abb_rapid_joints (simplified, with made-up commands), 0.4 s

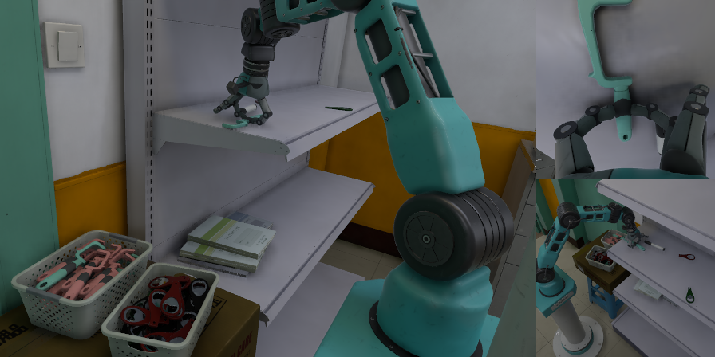R joints 28 30 82 7 56 -32, 509 -284 1095, 16 -16 -97, 99 -2 16, 16, tips 0 -19 106, 19 83 112, 0 12 108, -19 83 112. Camera 43 560 1299, 40 -85 -34, -89 -45 10
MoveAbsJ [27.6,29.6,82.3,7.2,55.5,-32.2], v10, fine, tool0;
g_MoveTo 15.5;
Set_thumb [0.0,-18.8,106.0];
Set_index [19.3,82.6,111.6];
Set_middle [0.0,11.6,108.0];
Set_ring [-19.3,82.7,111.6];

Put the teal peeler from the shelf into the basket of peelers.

MoveAbsJ [27.5,29.3,81.5,7.3,56.5,-32.3], v20, fine, tool0;
g_MoveTo 0.5;
Set_thumb [0.0,-10.7,104.0];
Set_index [19.3,76.0,116.3];
Set_middle [0.0,-1.7,101.9];
Set_ring [-19.3,76.0,116.3];
